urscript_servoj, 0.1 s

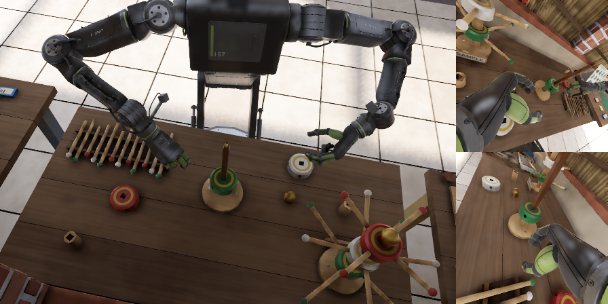R joints 39 71 -61 129 74 -45 4, 337 -170 116, -12 14 -98, 64 77 3, 44, tips 15 17 125, 23 78 126, 6 75 126, -10 40 66, -22 39 59. L joints -45 73 28 120 131 -44 16, 324 244 209, -24 -90 -35, -95 13 30, 48, tips 15 -15 124, 24 -78 125, 7 -79 125, -10 -40 66, -22 -39 60. Torso joints 427. Base. Camera 893 -44 1073, -52 3 -85, -2 100 5
servoj([0.6832, 1.2387, -1.0594, 2.2466, 1.2922, -0.7881, 0.0713]) # right
rq_move(137) # right
set_thumb([0.015, 0.017, 0.125]) # right
set_index([0.023, 0.078, 0.126]) # right
set_middle([0.006, 0.075, 0.126]) # right
set_ring([-0.010, 0.040, 0.066]) # right
set_little([-0.022, 0.039, 0.059]) # right
servoj([-0.7925, 1.2778, 0.4828, 2.0861, 2.2878, -0.7764, 0.2737]) # left
rq_move(126) # left
set_thumb([0.015, -0.015, 0.124]) # left
set_index([0.024, -0.078, 0.125]) # left
set_middle([0.007, -0.079, 0.125]) # left
set_ring([-0.010, -0.040, 0.066]) # left
set_little([-0.022, -0.039, 0.060]) # left
set_torso([0.427])
set_base([0.000, 0.000, 0.0000])

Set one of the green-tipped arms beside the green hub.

servoj([0.6597, 1.2759, -1.1042, 2.2775, 1.3407, -0.8031, -0.2264]) # right
rq_move(189) # right
set_thumb([0.015, 0.027, 0.125]) # right
set_index([0.023, 0.064, 0.126]) # right
set_middle([0.006, 0.063, 0.126]) # right
set_ring([-0.010, 0.040, 0.065]) # right
set_little([-0.021, -0.039, 0.060]) # left
set_base([0.000, 0.000, 0.0001])
